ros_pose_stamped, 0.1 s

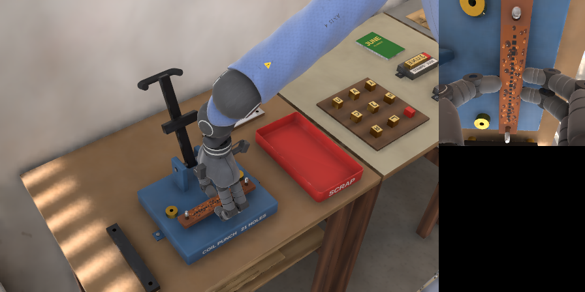R 594 169 859, -1 0 -100, -100 -1 1, 26, tips 0 -26 158, 15 23 159, -15 22 159. Camera -11 579 1779, 58 -40 -71, -57 -82 -1
pose: {position: {x: 0.5945, y: 0.1694, z: 0.8586}, orientation: {x: 0.712, y: -0.702, z: -0.006, w: 0.003}}
gripper: {position: 0.0256}
thumb: {thumb_x: 0.0000, thumb_y: -0.0255, thumb_z: 0.1577}
index: {index_x: 0.0152, index_y: 0.0226, index_z: 0.1592}
middle: {middle_x: -0.0152, middle_y: 0.0225, middle_z: 0.1595}

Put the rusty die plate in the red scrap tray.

pose: {position: {x: 0.5937, y: 0.1696, z: 0.8706}, orientation: {x: 0.712, y: -0.702, z: -0.006, w: 0.003}}
gripper: {position: 0.0110}
thumb: {thumb_x: 0.0000, thumb_y: -0.0067, thumb_z: 0.1480}
index: {index_x: 0.0152, index_y: 0.0071, index_z: 0.1518}
middle: {middle_x: -0.0152, middle_y: 0.0070, middle_z: 0.1519}
